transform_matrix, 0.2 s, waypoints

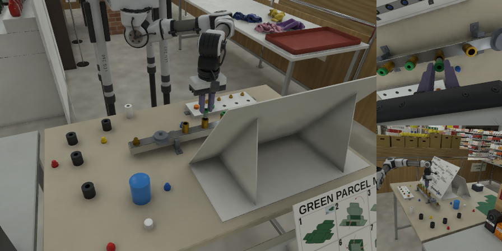R 727 100 979, 0 1 -100, -1 -100 -1, 20. Base. Camera 1413 -265 1482, -73 32 -60, 39 92 2
matrix: 1.000 -0.006 -0.003 0.727 -0.006 -1.000 0.005 0.100 -0.003 -0.005 -1.000 0.979; gripper: 0.020
base: 0.000 0.000 0.000

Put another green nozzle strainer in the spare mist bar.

matrix: 1.000 -0.006 -0.003 0.727 -0.006 -1.000 0.005 0.100 -0.003 -0.005 -1.000 0.973; gripper: 0.011
